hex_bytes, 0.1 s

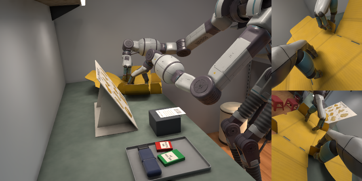R -97 436 1588, -14 99 2, -8 1 -100, 0, tips 22 48 152, 31 65 154, 6 66 154. L -9 465 1397, 0 100 1, 96 0 -29, 63, tips 21 -16 153, 30 -99 155, 6 -99 154. Base. Camera 489, -2 32 95, 100 8 0

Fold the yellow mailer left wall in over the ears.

82F8037F280572D7F4FFF8008008008008008008008008008028047FD80080080080A800800800800800800800800800800800800
